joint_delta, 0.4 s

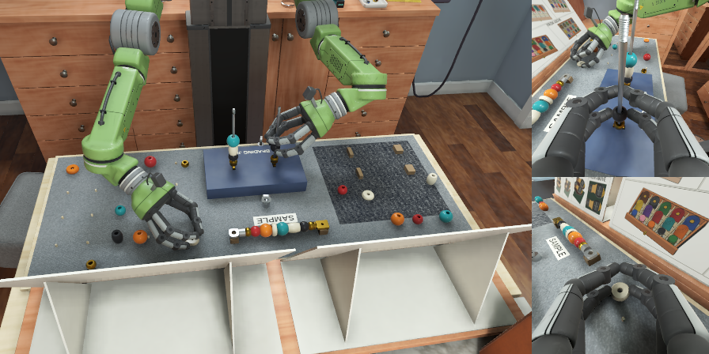R joints 15 21 35 17 87 -70 14, 706 -156 36, 57 67 -47, 76 -65 0, 0, tips 18 -7 146, 18 6 146, -18 19 147, -18 -21 146. L joints 10 -17 63 47 99 -111 39, 517 46 116, 15 -87 -47, -99 -17 1, 0, tips 18 7 146, 18 -6 146, -18 -18 146, -18 17 146. Torso joints 800. Base. Camera 1249 -132 757, -69 16 -71, 16 99 6

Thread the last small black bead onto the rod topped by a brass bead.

R500502497499500500499500t500502499i500497498m500495498r500506498 L499509472492485524465501t500497499i500504498m500503499r500496499 B500500500
